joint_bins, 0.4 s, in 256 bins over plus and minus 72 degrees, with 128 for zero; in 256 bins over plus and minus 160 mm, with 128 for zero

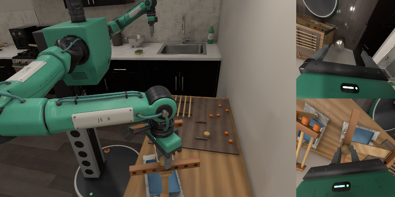R joints 47 87 -51 104 87 -85 -19, 471 -562 1061, 2 1 -100, -57 82 -1, 29. L joints -15 86 42 120 100 -115 30, 382 502 1239, 0 0 -100, 0 100 0, 110. Torso joints 748. Base. Camera 485 -936 1504, -11 86 -51, 99 8 -8

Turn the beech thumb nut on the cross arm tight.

126 128 130 129 127 128 220 0 128 128 128 128 128 128 128 255 128 128 128 128
